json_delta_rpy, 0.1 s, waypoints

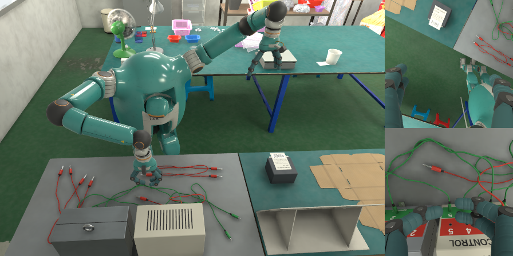R 483 -201 167, 8 -2 -100, 39 92 1, 16, tips 0 -17 130, 12 16 131, -12 16 131. L 397 382 522, 0 0 -100, 0 -100 0, 126, tips 0 75 145, 12 -74 147, -12 -74 147. Base. Camera 1158 -351 1052, -67 35 -65, 45 89 2

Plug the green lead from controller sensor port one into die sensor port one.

{"right": {"position": {"x": 0.1, "y": 0.0, "z": -0.2}, "thumb": {"thumb_x": 0.0, "thumb_y": -0.3, "thumb_z": 0.1}, "index": {"index_x": 0.0, "index_y": 0.9, "index_z": 0.1}, "middle": {"middle_x": 0.0, "middle_y": 0.3, "middle_z": 0.1}}, "left": {"position": {"x": 0.3, "y": -0.4, "z": -0.5}, "rotation": {"roll": 0.0, "pitch": 0.1, "yaw": 0.0}}, "base": {"forward": 10.8, "left": 11.8, "turn_left": 1.1}}
